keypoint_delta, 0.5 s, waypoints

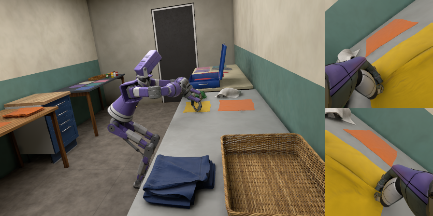R 219 594 1860, 0 100 0, 98 0 -18, 1, tips 17 43 122, 21 59 124, 4 60 124, -13 57 122. L 263 595 2104, 2 100 -1, -98 3 17, 2, tips 16 -42 121, 21 -59 124, 4 -60 124, -12 -58 122. Base. Camera 608, -3 28 96, 99 12 0

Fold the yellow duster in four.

R500485501504500497496500499t500505498i500496499m500499500r500500500 L502484499500500501492500503t500497499i500504499m500501500r500500500 B500500500
